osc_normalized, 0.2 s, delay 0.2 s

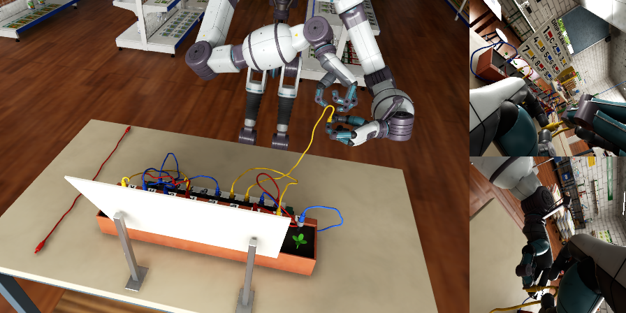R 642 240 278, 62 -16 -77, 25 97 0, 13, tips 24 34 134, 26 81 135, 8 54 93. L 646 235 228, -24 -97 0, -96 24 12, 0, tips 24 -46 132, 27 -71 135, 9 -56 79. Base. Camera 1589 101 861, -74 -13 -66, -21 98 4

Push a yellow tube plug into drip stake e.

[0.000, 0.000, 0.000, 0.000, 0.000, 0.000, 0.81, 0.000, 0.000, 0.000, 0.000, 0.000, 0.000, 0.000, 0.000, 0.000, 0.002, -0.001, 0.001, -0.002, 0.000, -0.008, 1.00, -0.002, 0.003, 0.006, 0.000, 0.000, 0.000, 0.000, 0.000, 0.000, 0.000, 0.000, 0.000]
